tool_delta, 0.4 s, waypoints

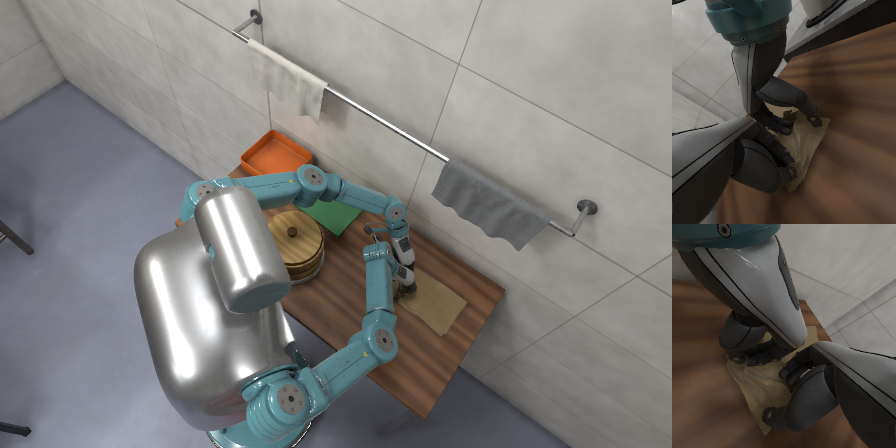R 262 1353 564, -13 99 2, 98 13 -18, 47, tips 15 19 124, 21 80 125, 4 81 125. L 281 1357 631, 0 100 0, -55 0 83, 0, tips 16 -42 122, 21 -56 124, 4 -55 124. Base. Camera 1372, 5 87 50, 100 -6 0

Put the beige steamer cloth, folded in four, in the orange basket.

R499495505499500499516t500494500i500511500m500508501 L499499502500500499500t501486494i500510496m500504499 B500500500
